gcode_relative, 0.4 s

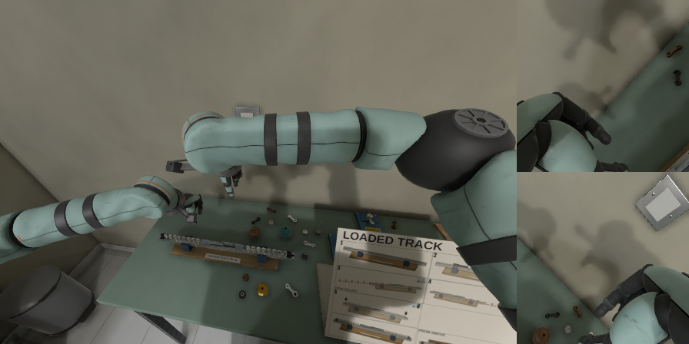R 448 138 336, 0 0 -100, 100 1 0, 14, tips 12 21 105, 12 57 105, 6 36 62. L 447 268 202, 0 0 -100, -100 -1 0, 14, tips 13 -20 105, 13 -58 105, 5 -36 62. Base. Head 10 31. Camera 137 17 627, 79 14 -59, 16 -99 -2

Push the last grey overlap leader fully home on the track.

M2
